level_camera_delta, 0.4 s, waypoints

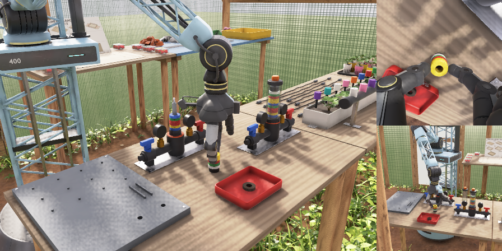R 66 415 829, -1 100 1, 24 0 97, 31, tips 0 -28 176, 30 124 157, 0 26 178, -30 124 157. Camera 459, -1 37 93, 100 2 0

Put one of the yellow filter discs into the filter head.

R500498500500500500482t500508498i500488510m500486495r500488510
